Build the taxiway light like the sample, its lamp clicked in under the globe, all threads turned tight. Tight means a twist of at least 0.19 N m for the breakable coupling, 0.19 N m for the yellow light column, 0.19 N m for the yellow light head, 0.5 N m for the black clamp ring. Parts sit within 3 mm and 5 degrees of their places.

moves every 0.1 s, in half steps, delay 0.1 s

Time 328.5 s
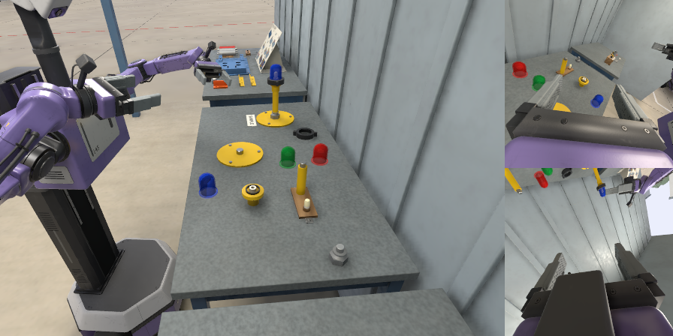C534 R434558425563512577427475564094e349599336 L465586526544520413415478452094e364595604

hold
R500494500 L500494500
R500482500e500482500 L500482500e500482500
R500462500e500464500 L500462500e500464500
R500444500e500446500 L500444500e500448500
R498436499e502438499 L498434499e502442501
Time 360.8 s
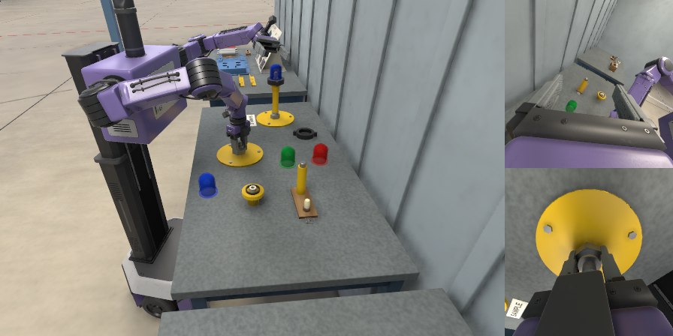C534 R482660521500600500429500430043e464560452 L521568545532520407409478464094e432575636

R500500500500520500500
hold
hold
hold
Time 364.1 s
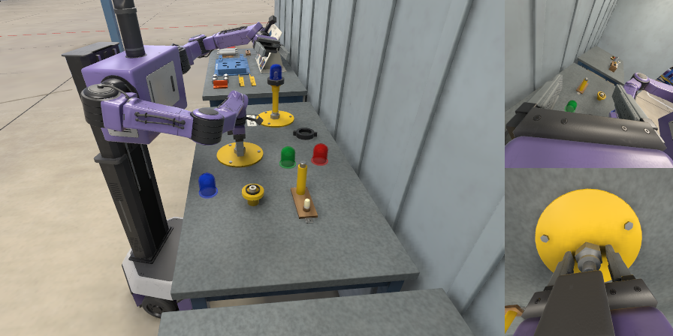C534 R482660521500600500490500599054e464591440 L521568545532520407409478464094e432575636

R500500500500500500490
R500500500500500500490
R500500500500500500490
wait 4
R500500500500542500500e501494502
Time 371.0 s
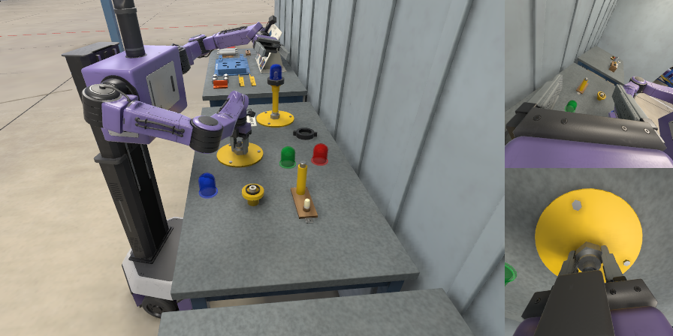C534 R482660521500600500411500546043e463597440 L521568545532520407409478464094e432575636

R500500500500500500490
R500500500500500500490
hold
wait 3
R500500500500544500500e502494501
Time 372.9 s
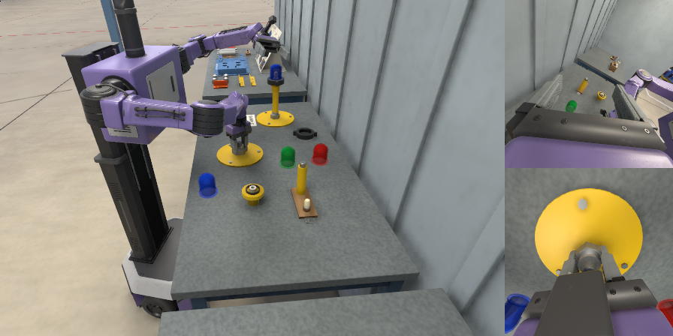C534 R482660521500600500584500554043e466585441 L521568545532520407409478464094e432575636

R500500500500634500500e503470511
R500500500500634500500
R500500500500632500500e502468509
R500500500500632500500
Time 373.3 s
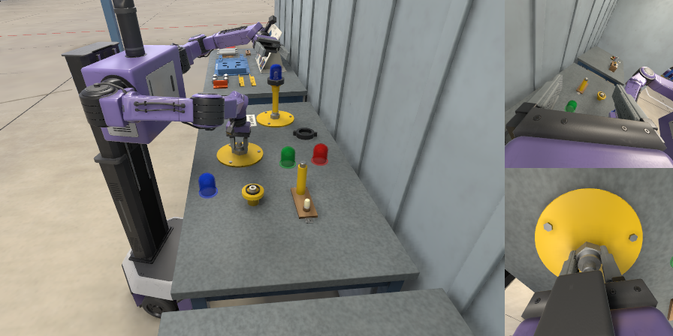C534 R482661521500600500597500477043e466580443 L521568545532520407409478464094e432575636

R500500500500632500500e500468508
R500498500500632500500
R500498500500632500500e498466514
R500498500500632500500
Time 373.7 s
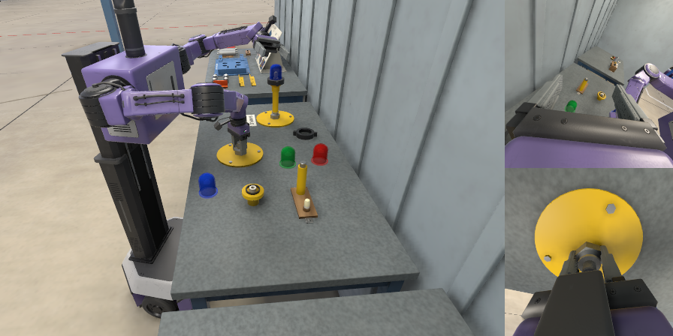C534 R482661521500600500552500414043e466573445 L521568545532520407409478464094e432575636

R500498500500632500500e496464515
R500498500500632500500
R501498498500632500500e494462523
R501498498500632500500e492460523
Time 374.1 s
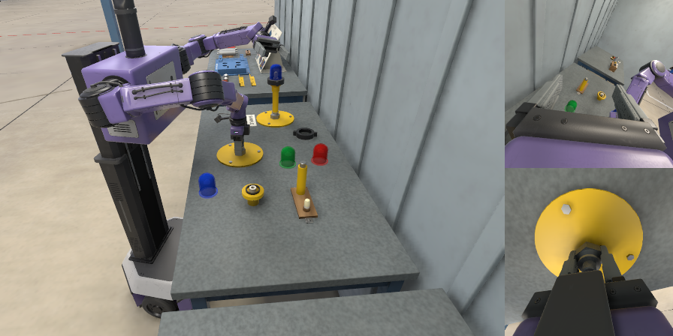C534 R482661521500600500475500403043e466567448 L521568545532520407409478464094e432575636

R501498498500626500500
R501498498500592500500
R501498498500552500519
R501498498500520500500e499496502
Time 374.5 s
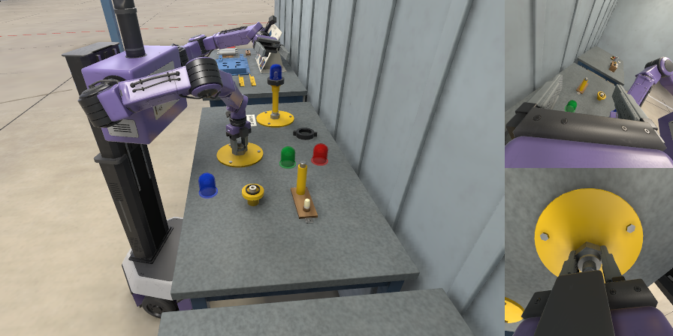C534 R482661521500600500420500440045e464560453 L521568545532520407409478464094e432575636

hold
hold
hold
hold
R500500500500454500500
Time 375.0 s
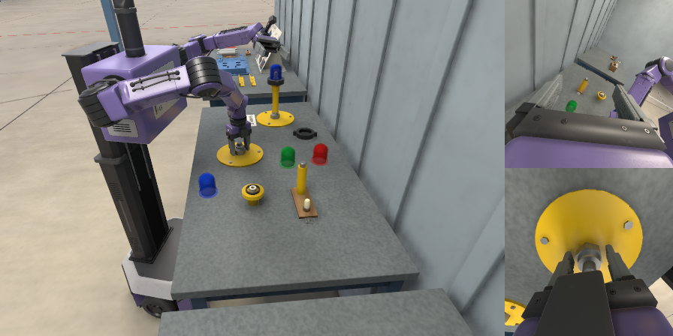C534 R482660521500600500417500444062e464559453 L521568545532520407409478464094e432575636

R500500500500410500500e507530479
R500500500500376500500
R500500500500368500500e510546471
R500500500500366500500
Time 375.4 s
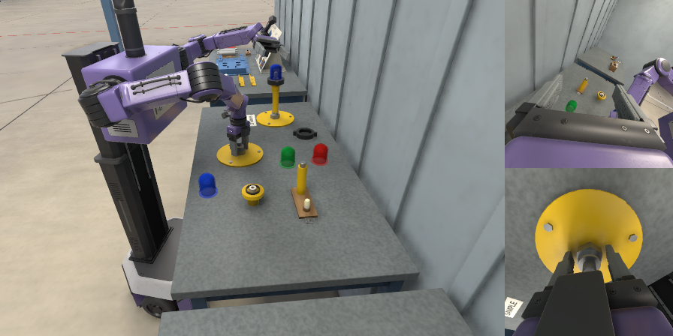C534 R482661521500600500447500415062e465563450 L521568545532520407409478464094e432575636

R498500499500366500500e507546475
R500500500501366498500
R500500500500366500500e503542480
R500500500500366500500
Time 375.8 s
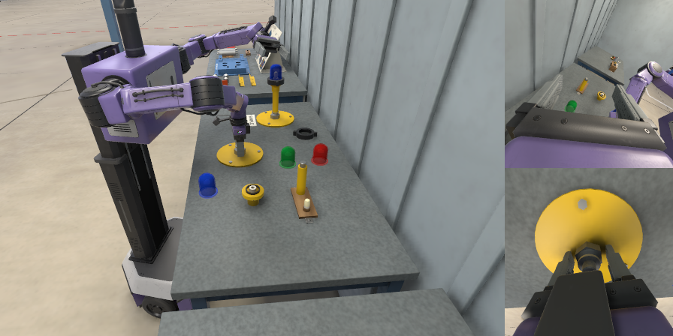C534 R482660521500600500524500403062e466571446 L521568545532520407409478464094e432575636

R500500500500368500500e501540488
R500500500500366500500
R500500500500366500500e498540483
R500500500500366500500
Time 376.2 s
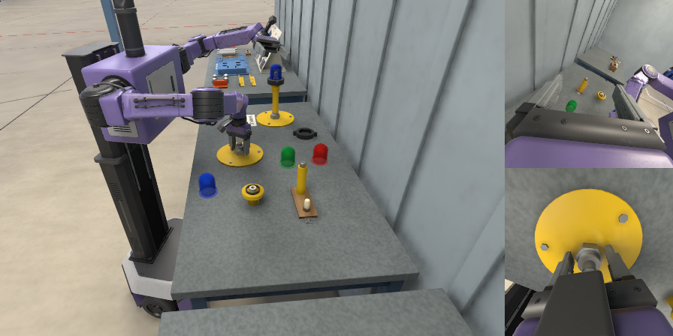C534 R482661521500600500587500450062e466577443 L521568545532520407409478464094e432575636

R498500499500366500500e497538489
R498500499501368498500
R500500500501366498500e496536493
R500500500500366500500
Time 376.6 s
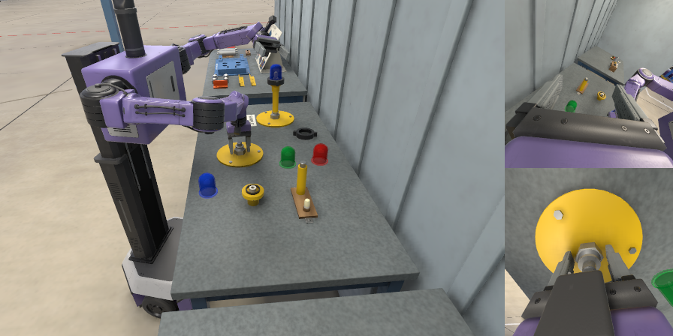C534 R482660521500600500596500528062e466583441 L521568545532520407409478464094e432575636

R500502500500366500500e495532495
R500500500500366500500e495532497
R500500500500366500500
R500500500501366498500e493530494
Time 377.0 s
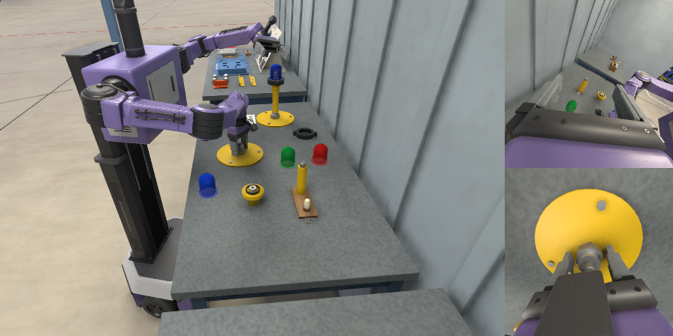C534 R482661521500600500546500589062e465588440 L521568545532520407409478464094e432575636

R501500498501368498500
R498500499500368500500e493530496
R500500500500366500500
R500500500500366500500e492530498
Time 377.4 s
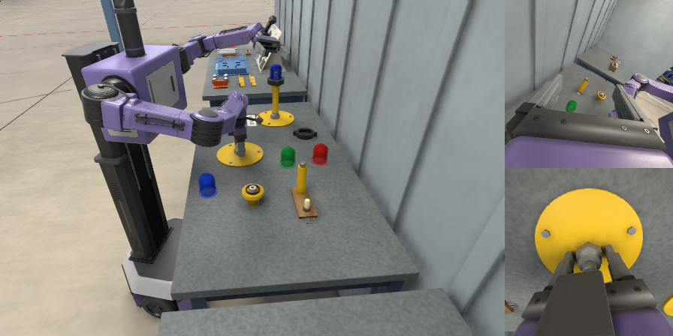C534 R482660521500600500468500595062e464593440 L521568545532520407409478464094e432575636

R500500500500374500500
R498500499500412500500e494518498
R500500500500454500500
hold
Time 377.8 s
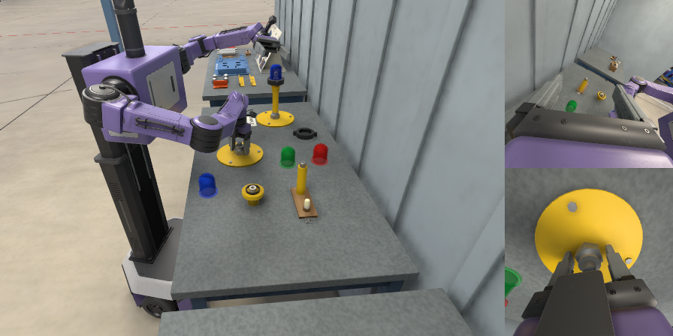C534 R482661521500600500413500549062e463597440 L521568545532520407409478464094e432575636

R500500500500498500460
R500500500500500500460
R500500500500500500460
R500500500500500500460
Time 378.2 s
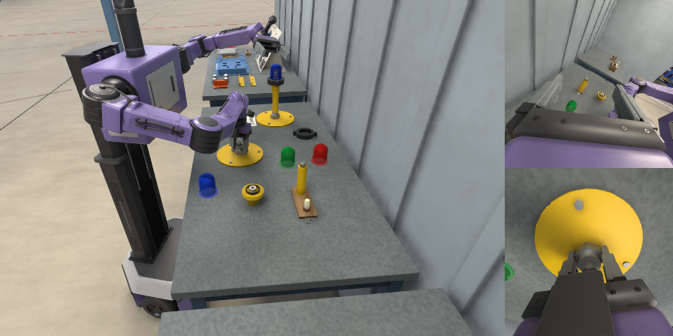C534 R482661521500600500410500543043e463597440 L521568545532520407409478464094e432575636

R500500500500500500490
R500500500500500500490
R500500500500500500490
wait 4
R500500500500544500500e502494501
R500500500500590500500e504486499
R500500500500626500500e506478500
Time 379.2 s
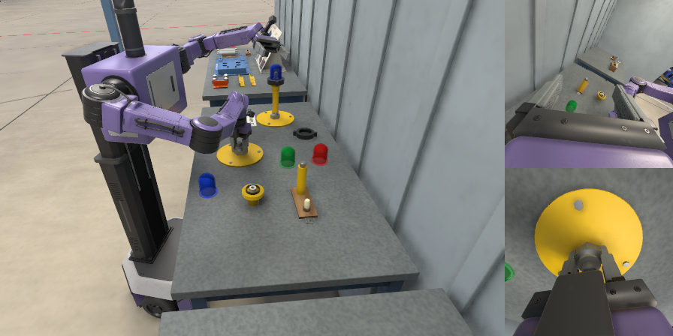C534 R482661521500600500412500547043e463597440 L521568545532520407409478464094e432575636

R500500500500634500500e506476500
R500500500500634500500
R500500500500634500500e506474502
R500500500500634500500
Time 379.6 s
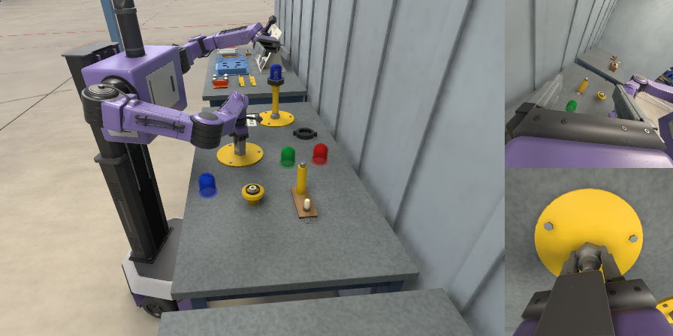C534 R482661521500600500470500595043e464593440 L521568545532520407409478464094e432575636

R500500500500636500500e505476503
R500500500500636500500
R500500500500636500500e505476505
R500500500500634500500
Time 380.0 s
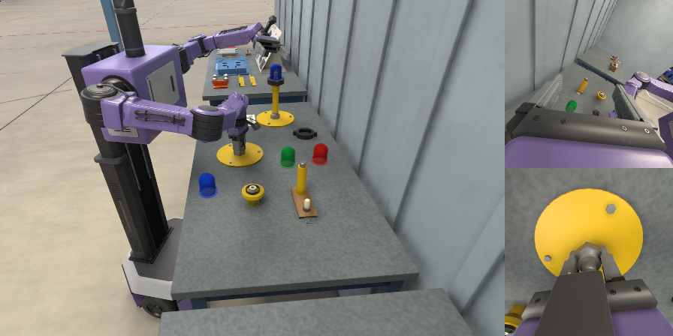C534 R482661521500600500548500588043e465588440 L521568545532520407409478464094e432575636

R500500500500634500500e503472503
R500500500500634500500e504472509
R500500500500636500500
R500500500500636500500e502468507
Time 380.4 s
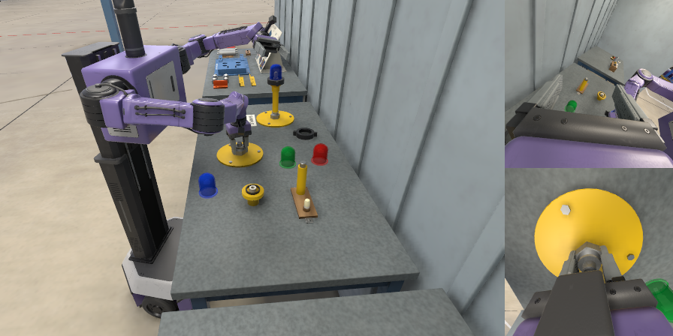C534 R482661521500600500597500526043e466583442 L521568545532520407409478464094e432575636

R500500500500636500500
R500500500500634500500e501468511
R500500500500634500500
R500500500500634500500e499464512
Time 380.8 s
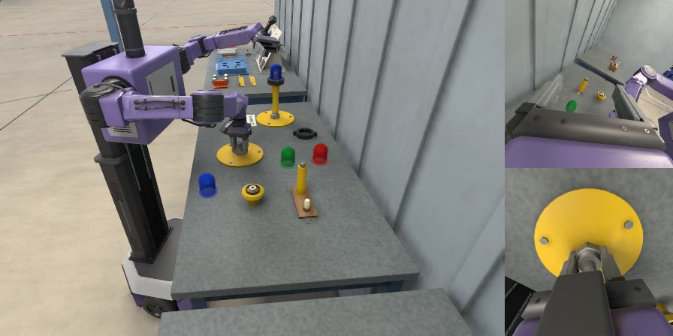C534 R482661521500600500585500447043e466577444 L521568545532520407409478464094e432575636

R500500500500634500500e498464514
R500498500500634500500
R501498498500628500500e497466518
R501498498500590500500
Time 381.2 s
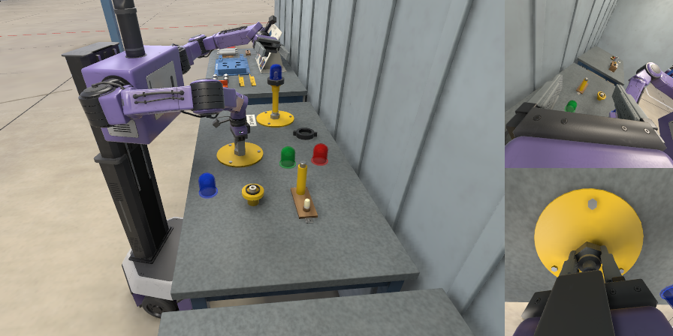C534 R482661521500600500521500402043e466571446 L521568545532520407409478464094e432575636

R501498498500548500500
hold
hold
hold
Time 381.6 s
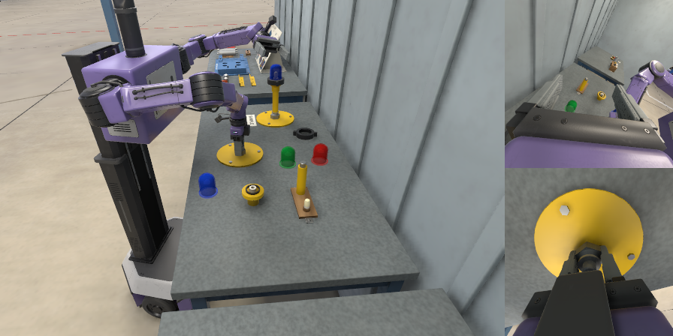C534 R482661521500600500482500402043e466568448 L521568545532520407409478464094e432575636

R500498500500502500519
hold
hold
hold
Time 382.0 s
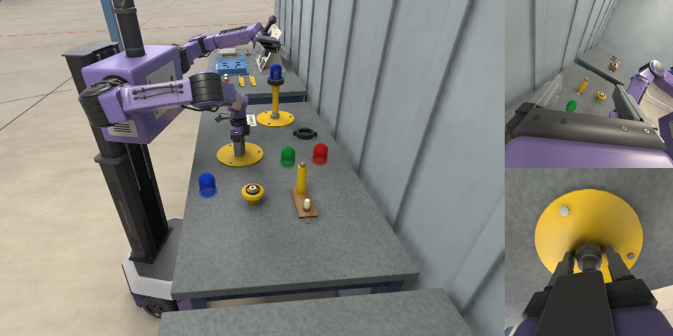C534 R482661521500600500481500402062e466567448 L521568545532520407409478464094e432575636

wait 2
R501492498500496500500
R501478498500490500500
R500456500500480500500
R498434499500472500500e496472482
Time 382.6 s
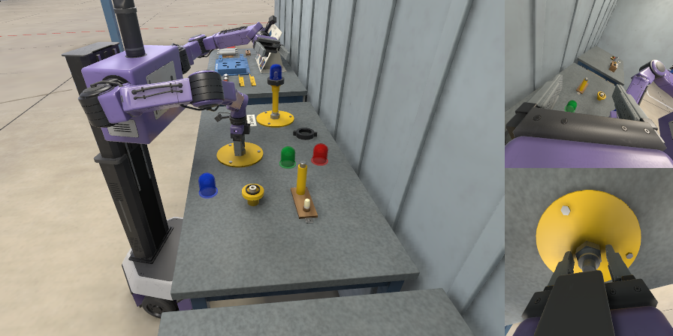C534 R482659521500600500484500401062e466567448 L521568545532520407409478464094e432575636

R501412498501468498500e494460476
R504398491499468496488e491452471
R519392468501478490500e485440453
R534396443500490485500e480438435
